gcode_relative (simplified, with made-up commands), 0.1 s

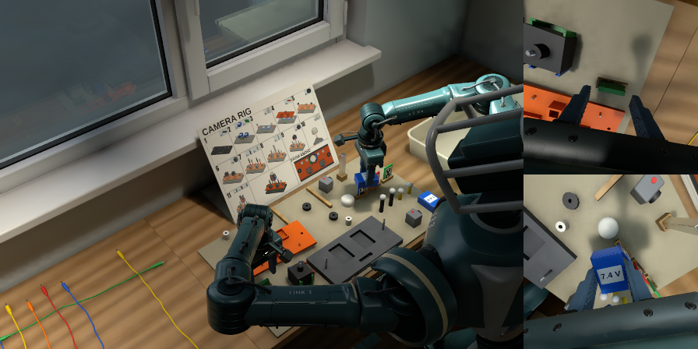R 499 -160 113, 1 0 -100, 89 -45 1, 40. L 436 272 67, 0 0 -100, -1 100 0, 58. Base. Camera -318 773 1188, 62 -43 -65, -61 -79 -5

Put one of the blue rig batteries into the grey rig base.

T1 G91 G1 X-18.3 Y18.8 Z-0.1 A0.0 B-0.2 C-10.0 S31.5
